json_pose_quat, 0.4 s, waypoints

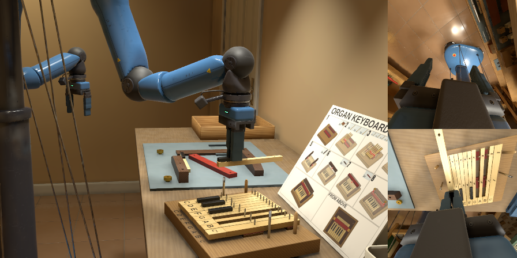R 76 -673 1017, 0 0 -100, -55 -84 0, 10. L 344 216 985, 0 0 -100, 0 -100 0, 94. Base. Camera -808 -1168 1300, 80 56 -21, 58 -82 2
{"right": {"position": [0.076, -0.673, 1.017], "rotation": [0.001, 0.958, -0.287, 0.001], "gripper": 0.010}, "left": {"position": [0.344, 0.216, 0.985], "rotation": [0.000, 1.000, 0.000, 0.000], "gripper": 0.094}, "base": [0.000, 0.000, 0.000]}

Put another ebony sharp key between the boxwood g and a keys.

{"right": {"position": [0.077, -0.673, 1.017], "gripper": 0.000}, "base": [-0.069, -0.036, 0.000]}
